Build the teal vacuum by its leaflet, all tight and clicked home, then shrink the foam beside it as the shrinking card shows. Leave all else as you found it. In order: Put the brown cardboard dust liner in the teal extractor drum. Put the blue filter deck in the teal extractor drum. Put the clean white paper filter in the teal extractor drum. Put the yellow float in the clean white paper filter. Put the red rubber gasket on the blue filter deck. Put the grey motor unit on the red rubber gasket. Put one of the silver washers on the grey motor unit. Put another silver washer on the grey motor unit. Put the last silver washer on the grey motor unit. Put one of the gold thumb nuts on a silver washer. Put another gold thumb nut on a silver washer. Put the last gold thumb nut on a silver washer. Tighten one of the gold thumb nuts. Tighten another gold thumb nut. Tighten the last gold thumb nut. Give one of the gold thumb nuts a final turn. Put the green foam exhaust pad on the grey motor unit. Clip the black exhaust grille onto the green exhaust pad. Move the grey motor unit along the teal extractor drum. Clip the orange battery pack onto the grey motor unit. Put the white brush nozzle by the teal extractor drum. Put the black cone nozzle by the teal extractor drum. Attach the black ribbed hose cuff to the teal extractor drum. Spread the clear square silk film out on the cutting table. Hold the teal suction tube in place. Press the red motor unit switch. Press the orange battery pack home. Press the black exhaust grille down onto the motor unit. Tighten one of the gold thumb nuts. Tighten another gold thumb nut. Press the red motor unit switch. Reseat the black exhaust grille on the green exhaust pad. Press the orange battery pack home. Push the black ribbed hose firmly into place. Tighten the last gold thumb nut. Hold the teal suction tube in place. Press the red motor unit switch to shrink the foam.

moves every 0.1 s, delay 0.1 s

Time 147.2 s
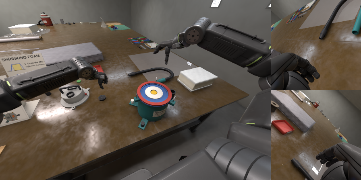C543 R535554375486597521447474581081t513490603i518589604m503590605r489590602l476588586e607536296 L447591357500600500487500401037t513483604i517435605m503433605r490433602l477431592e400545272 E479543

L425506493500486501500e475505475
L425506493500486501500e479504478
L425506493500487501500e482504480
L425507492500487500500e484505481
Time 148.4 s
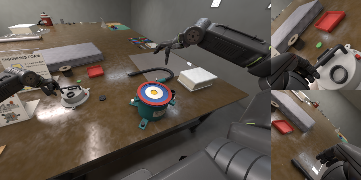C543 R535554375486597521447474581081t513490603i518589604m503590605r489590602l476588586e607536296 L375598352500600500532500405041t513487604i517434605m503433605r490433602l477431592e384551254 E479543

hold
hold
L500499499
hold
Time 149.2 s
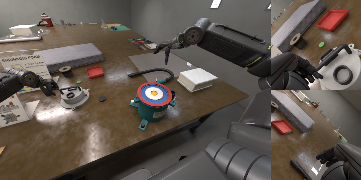C543 R535553376486596522447474581081t513490603i518589604m503590605r489590602l476588586e607536297 L374598353500600500533501406041t513487604i517434605m503433605r490433602l477431592e383551255 E479543

B540484499
B540484499
B533486500
B522491500
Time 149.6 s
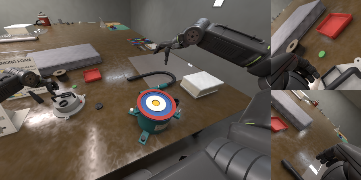C543 R535555375486597521447475581081t513490603i518589604m503590605r489590602l476588586e607536293 L374599352500600499533499406041t513487604i517434605m503433605r490433602l477431592e384551251 E479543

B509496500
hold
hold
hold
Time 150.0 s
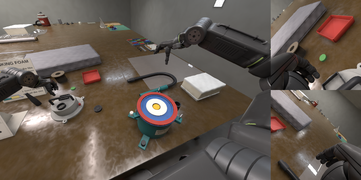C543 R535553374486597522447474581081t513490603i518589604m503590605r489590602l476588586e607537296 L374598351499600500533500406041t513487604i517434605m503433605r490433602l477431592e383551254 E479543

hold
hold
hold
hold
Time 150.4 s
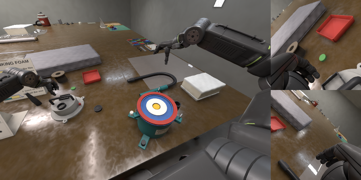C543 R535554375486597521447475581081t513490603i518589604m503590605r489590602l476588586e607536296 L374598352500600500533500406041t513487604i517434605m503433605r490433602l477431592e384551254 E479543

hold
hold
hold
hold
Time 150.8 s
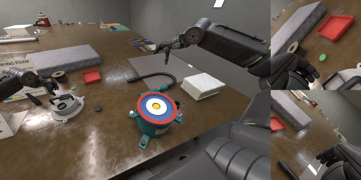C543 R535554375486597522447474581081t513490603i518589604m503590605r489590602l476588586e607536297 L374598352500600500533500406041t513487604i517434605m503433605r490433602l477431592e383551254 E479543

hold
E508500
E532500
E563500
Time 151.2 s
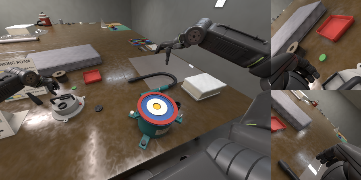C543 R538554374486597522449474582081t513490603i518589604m503590605r489590602l476588586e608536294 L376598354500600500532500405041t513487604i517434605m503433605r490433602l477431592e384551256 E480543

E586500
E589500
E568500
hold
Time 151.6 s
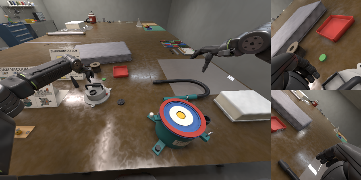C543 R588554350495597525482474595081t513490603i518589604m503590605r489590602l476588586e625536250 L431598390500600500495500400041t513487604i517434605m503433605r490433602l477431592e402551297 E501543

hold
hold
hold
hold
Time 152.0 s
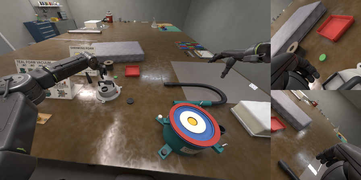C543 R595554345497597525488474596081t513490603i518589604m503590605r489590602l476588586e626536243 L440598394500600500489500401041t513487604i517434605m503433605r490433602l477431592e406551302 E505543

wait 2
L500513497
L501526496500500499500
L501531496
L500528498
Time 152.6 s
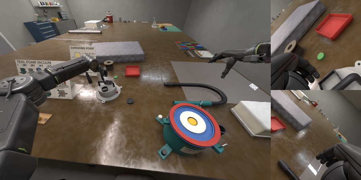C543 R595554345497597525488474596081t513490603i518589604m503590605r489590602l476588586e626536243 L440605394500600500489500401041t513487604i517434605m503433605r490433602l477431592e406554302 E505543

L500524498
L500521499
L500514498
hold
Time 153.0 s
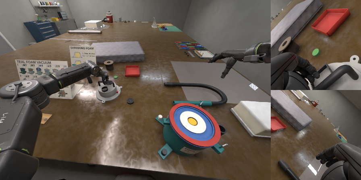C543 R595554345497597525488474596081t513490603i518589604m503590605r489590602l476588586e626536243 L441612393500600500489500401041t513487604i517434605m503433605r490433602l477431592e406557302 E505543

hold
L499500499
L499500499
hold
Lt500495500i500505500m500505500r500505500l500506500
hold
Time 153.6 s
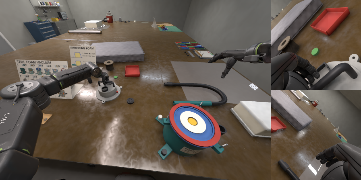C543 R595554345497597525488474596081t513490603i518589604m503590605r489590602l476588586e626536243 L440613394500600500489500401041t513487604i517434605m503433605r490433602l476432592e406558302 E505543

Li500505500m500505500r500505500l500506500
Lt500496500i500505500m500505500r500506500l500505500
Lt500496500i500505500m500505500r500506500l500506500
Li500505500m500505500r500506500l501505500
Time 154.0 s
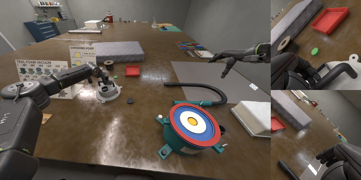C543 R595554345497597525488474596081t513490603i518589604m503590605r489590602l476588586e626536243 L441613393500600500489500401029t513482604i517441605m503440605r490441602l476440592e406558302 E505543

Lt500496500i500505500m500505500r500506500l501505500
Lt500496500i500505500m500505500r500506500l500505500
Lt500496500i500505500m500506500r500506500l500505500
Lt500496500i500505500m500506500r500506500l500505500
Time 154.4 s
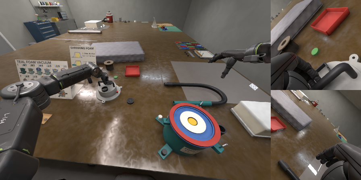C543 R595554345497597525488474596081t513490603i518589604m503590605r489590602l476588586e626536243 L441613394500600500489500401017t513477604i517448605m503447606r490448603l477447592e406558302 E505543

Lt500496500i500506500m500506500r500501499l500505500
Lt500495500i500506500m500506500r500500499l500505500
Lt500495500i500502500m500501500l500505500
Lt499495500i500500499m500500499l500505500
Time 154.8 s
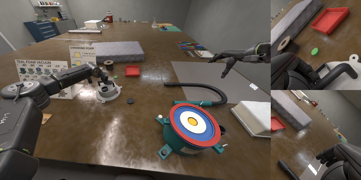C543 R595554345497597525488474596081t513490603i518589604m503590605r489590602l476588586e626536242 L441613393500600500489500401008t513472605i517452606m503452606r489449602l476452592e406558302 E505543

Lt500493498i500507498m500504498r500501500l501501500
Lt502479491i499516494m501510496r500503499l501502499
L499499498500500500500t505467481i499523490m501514494r500505498l501504499
Lt505464478i499523488m501513493r501505498l501503499
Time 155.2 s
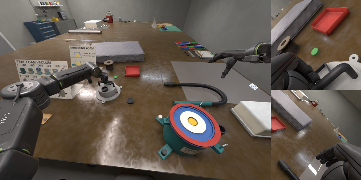C543 R595554345497597525488474596081t513490603i518589604m503590605r489590602l476588586e626536243 L440613393500600500489500401004t513470604i517454606m503453606r489450602l477453592e406558302 E505543

Lt505464478i499523488m501512494l501503499
Ll501503499
Lr500503499
hold
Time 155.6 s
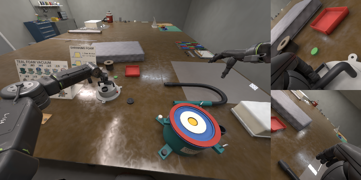C543 R595554344497597525488474596081t513490603i518589604m503590605r489590602l476588586e626536242 L440614393500600500488500401002t514469604i518455605m504455605r490452601l477454592e406558302 E505543

hold
hold
hold
L501496498
L502495498
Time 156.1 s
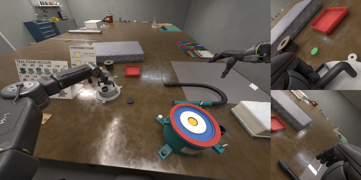C543 R595554344497597525488474596081t513490603i518589604m503590605r489590602l476588586e626536242 L440614393500600500488500401002t514469604i518455606m504455605r490452601l477454592e406558302 E505543

hold
L501495498
hold
hold
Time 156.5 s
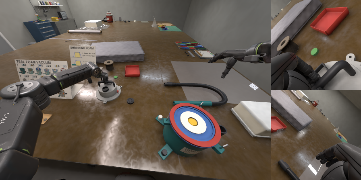C543 R595554344497597525488474596081t513490603i518589604m503590605r489590602l476588586e626536242 L441613393500600500489500401002t515469604i518454606m504455605r490452601l477455591e406558302 E505543

L500488498
L500480498
L500470498l502502499
L500463498e500484501
